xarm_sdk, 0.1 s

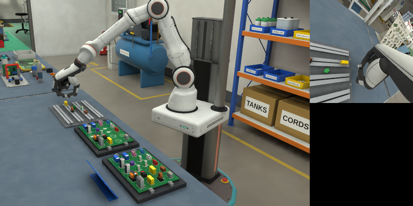R 424 -507 34, -7 -9 -99, 66 -75 2, 3, tips 25 49 154, 26 82 156, 9 64 90, -14 61 79, -32 59 72. Base. Camera 1356 882 605, -72 -60 -35, -64 76 3
arm.set_servo_cartesian([424.2, -507.3, 33.8, 179.0, 6.3, 41.2])
arm.set_gripper_position(18)
arm.move_thumb(24.7, 48.8, 154.4)
arm.move_index(25.6, 82.1, 156.5)
arm.move_middle(9.1, 63.8, 89.6)
arm.move_ring(-14.4, 61.0, 79.4)
arm.move_little(-31.7, 59.0, 72.1)
base.move(0.0, 0.0, 0.0)

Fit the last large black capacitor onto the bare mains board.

arm.set_servo_cartesian([423.7, -499.9, 32.8, 179.1, 1.5, 41.2])
arm.set_gripper_position(0)
arm.move_thumb(25.7, 56.6, 151.2)
arm.move_index(26.7, 75.2, 153.4)
arm.move_middle(9.1, 63.8, 89.5)
arm.move_ring(-15.1, 60.8, 79.6)
arm.move_little(-31.1, 59.0, 72.0)
